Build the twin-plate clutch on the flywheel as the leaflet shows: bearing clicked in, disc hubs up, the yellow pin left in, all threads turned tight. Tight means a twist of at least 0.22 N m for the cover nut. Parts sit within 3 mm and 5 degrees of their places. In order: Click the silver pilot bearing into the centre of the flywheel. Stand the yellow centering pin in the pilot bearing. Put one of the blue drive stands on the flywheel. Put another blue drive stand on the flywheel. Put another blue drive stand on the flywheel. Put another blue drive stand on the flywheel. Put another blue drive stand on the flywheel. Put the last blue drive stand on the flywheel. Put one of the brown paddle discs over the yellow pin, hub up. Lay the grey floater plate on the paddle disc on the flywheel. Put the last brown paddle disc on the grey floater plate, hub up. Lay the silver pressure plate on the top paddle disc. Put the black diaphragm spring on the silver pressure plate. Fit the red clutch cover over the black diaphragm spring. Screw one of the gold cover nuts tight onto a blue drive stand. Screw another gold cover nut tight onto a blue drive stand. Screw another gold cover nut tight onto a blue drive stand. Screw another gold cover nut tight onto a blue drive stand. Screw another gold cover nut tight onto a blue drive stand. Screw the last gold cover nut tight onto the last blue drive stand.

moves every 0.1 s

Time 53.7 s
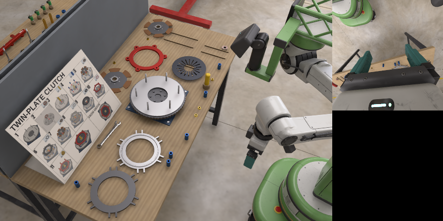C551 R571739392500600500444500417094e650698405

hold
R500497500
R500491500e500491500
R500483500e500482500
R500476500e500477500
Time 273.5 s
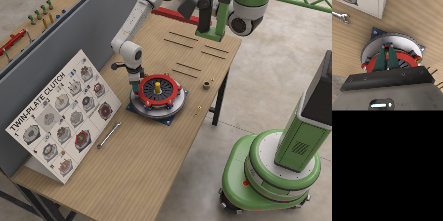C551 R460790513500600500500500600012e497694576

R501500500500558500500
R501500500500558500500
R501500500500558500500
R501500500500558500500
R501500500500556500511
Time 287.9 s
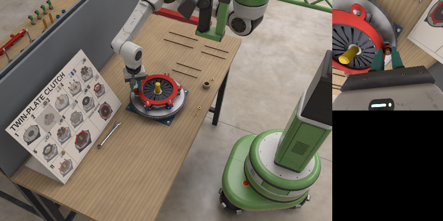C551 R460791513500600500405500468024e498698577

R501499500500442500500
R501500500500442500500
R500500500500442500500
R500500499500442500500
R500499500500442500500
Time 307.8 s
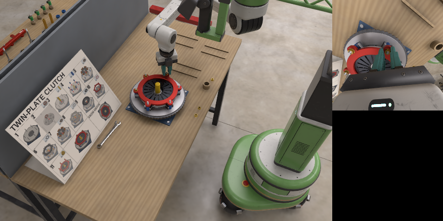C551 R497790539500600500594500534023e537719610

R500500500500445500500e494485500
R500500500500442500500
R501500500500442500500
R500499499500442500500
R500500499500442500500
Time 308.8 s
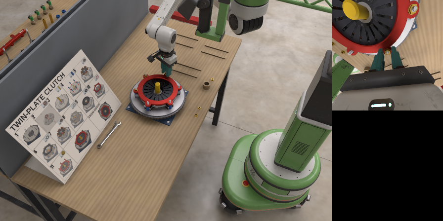C551 R497790539500600500423500564023e529700608

R501500500500443499500
R500500500500442499500
R500500500500442500500
R500499500500442500500
R500499499500442500500
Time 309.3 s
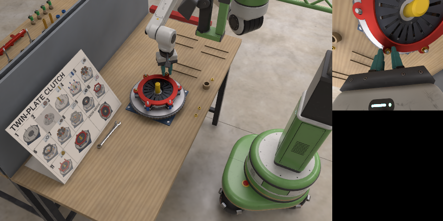C551 R497790538500600500406500466023e526693606

R500500500500442500500
R501500500500442500500
R500499500500442500500
R500499500500442499500e497493497
R500500500500443500500
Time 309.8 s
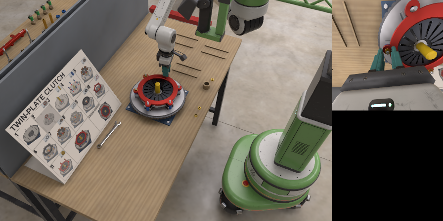C551 R497790539500600500483500402023e524688603

R500500500500443500500
R501499500500444500477
R500499500500453500500
R500500500500470500500
R500500500500505500500
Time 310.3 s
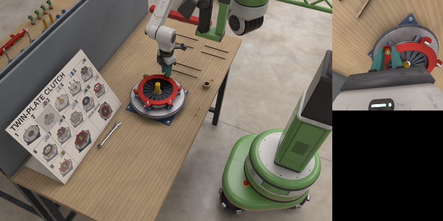C551 R497790539500600500554500416020e522684602

R500500500500538500500
R500500500500554500500
R500500500500558500500
R500500500500558500500
R500500500500558500500
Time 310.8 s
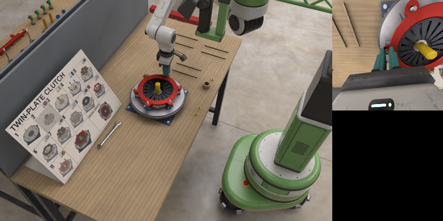C551 R497790538500600500462500408013e524688603

R500500500500558500500
R500500500500558500500
R500500500500558500500
R500500500500558500500
R500500501500558500500
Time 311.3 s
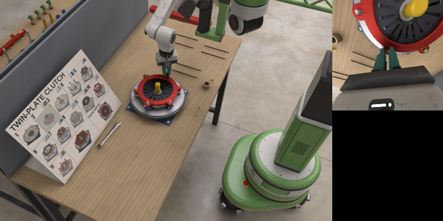C551 R497790538501600500401501487013e526694606

R500500501500558501500
R500500501500558501500e507516505
R500500500500558500500
R500500500500558500500
R501500500500557500500
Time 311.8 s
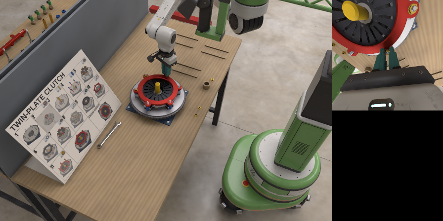C551 R497790538500600500440500580013e530701608

R501500501500558500500
R501500501500558500500
R501500500500558499500
R501500500500558499500
R501500500500558500500
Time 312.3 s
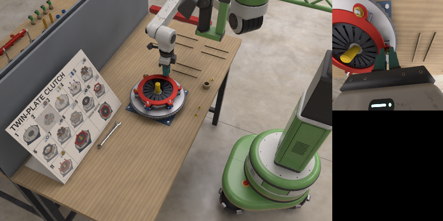C551 R497790538500600500539500592012e533709609

R501500500500558500500
R500500500500557500500
R500500500500556500511
R500500500500546500500
R501500500500534500500
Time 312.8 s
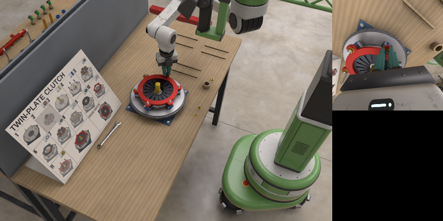C551 R497790538500600500597500524012e537719610

R501500500500518500500
hold
R500500500500501500500
hold
hold
R500499500
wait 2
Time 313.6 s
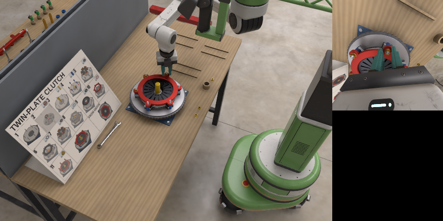C551 R497790539500600500599500513023e538720610

hold
R500500500500477500500
R500500500500453500500
R500500500500443500500
R500500500500442500500
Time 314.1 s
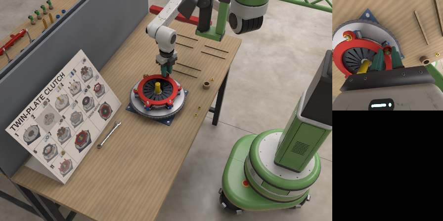C551 R497791539500600500572500569023e535715610

R500499500500442500500
R500499500500442500500
R500500500500442500500
R501500500500442500500e494485498
R500499499500442500500
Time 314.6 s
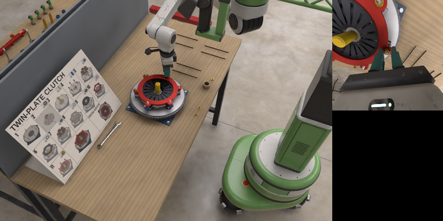C551 R497791539500600500476500597023e531705609

R500499499500442500500
R500499500500443500500
R500500500500443500500
R500500500500442500500
R500500500500442500500
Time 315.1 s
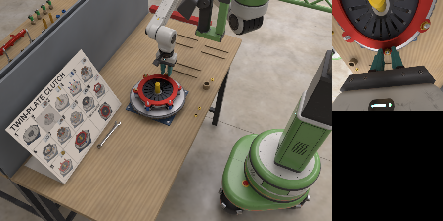C551 R497790538500600500404500528023e528697607

R501499500500442499500
R501499500500442499500
R500500500500442500500
R500500500500442500500e496493496
R500499500500442500500
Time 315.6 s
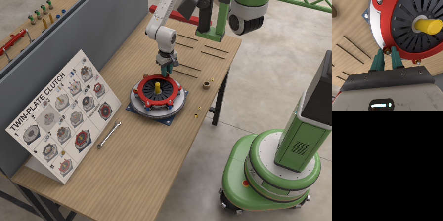C551 R497790538500600500428500430023e525691604

R500499500500442500500
R500500500500442500500
R500500500500443500500
R500500500500443500500
R501500500500444500477
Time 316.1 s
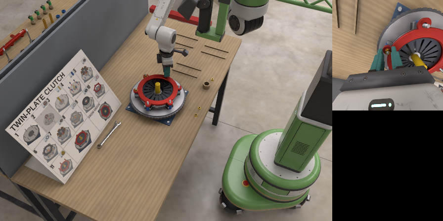C551 R497791539500600500524500403023e523686602

R500499500500453500500
R500499500500470500500
R500500500500505500500
R500500500500538500500
R500500500500555500500
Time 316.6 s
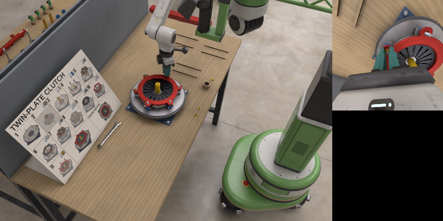C551 R497790538500600500523500403013e522685602

R500500500500558500500
R500500500500558500500
R500500500500558500500
R500500500500558500500
R500500500499558500500
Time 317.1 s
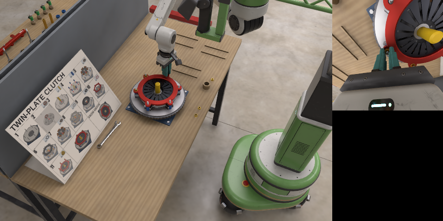C551 R497790538500600500427500432013e524690604

R500500500499558500500
R500500500500558500500
R501500500500558500500
R501500500500558500500
R500500500500557500500
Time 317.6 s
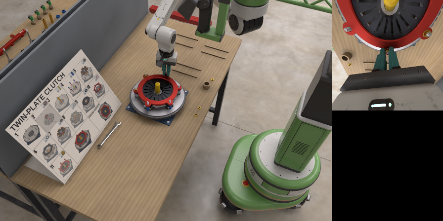C551 R497791539500600500404500529012e527696607

R500500500500557500500e507517505
R500500500500558500500
R500500500500558500500
R500500500500558500500
R500500500500558500500
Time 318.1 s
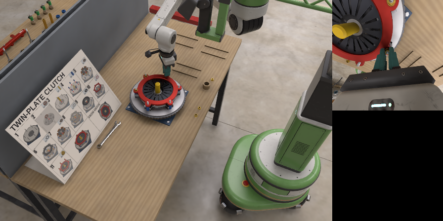C551 R497791538500600500477500597012e531704609

R500500500500558500500
R500500500500558500500
R500500500500558500500
R500500500500558500500
R500500500500558500500
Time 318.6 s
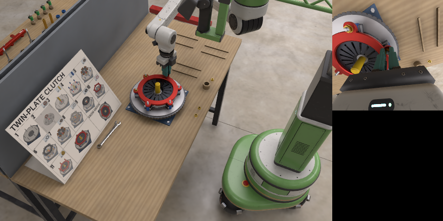C551 R497791538500600500573500568012e534713610

R500500501500556500511
R500500501500546500500e509520500
R500500501500530500500
R500500501500495500500
R500500501500462500500
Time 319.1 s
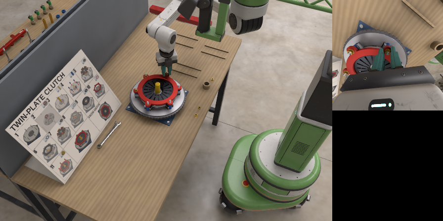C551 R497791539500600500594500535023e537720610

R501500499500445500500
R500499499500442500500
R501499499500442500500
R500500500500442500500
R500500500500442500500
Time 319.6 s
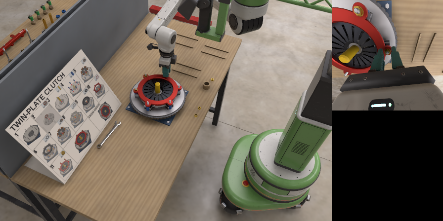C551 R497791539500600500517500598023e533709609

R500499500500442500500
R500499500500442500500
R500500500500443500500
R501500500499443500500
R501499500499442500500
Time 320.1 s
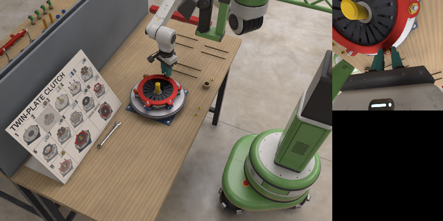C551 R497791539500600500424500565023e529700608

R500499500500442500500
R499500499500442500500
R500500500500442500500
R500499500500442500500
R501499500500442500500
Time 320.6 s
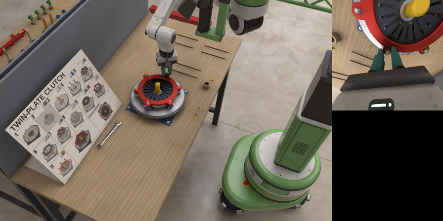C551 R497791538500600500406500466023e526693605

R500500500500442500500
R500500500500442500500
R500500500500443500500
R500499500500443500500
R500499500500442500500
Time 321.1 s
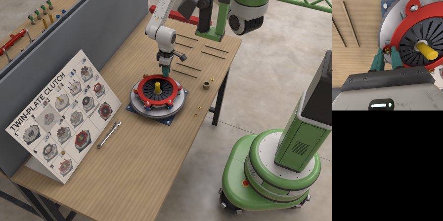C551 R497791539500600500482500402023e523687603

R501500500500442500500
R500500500500444500477
R500499500500454500500
R500500500501466500500
R500500500500481500500
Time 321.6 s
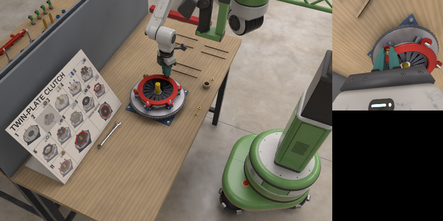C551 R497791538500600500559500420013e521683601

hold
hold
hold
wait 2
R500500500500523500500
R500499500500547500500
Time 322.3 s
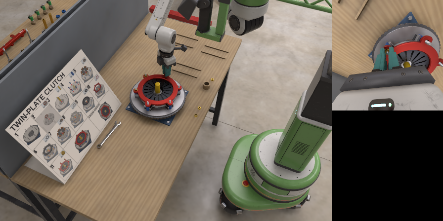C551 R497791538500600500543500410012e522684601

R500499500500557500500
R500500500500558500500
R500500500500558500500e506512507
R500500500500558500500
R500500500500558500500
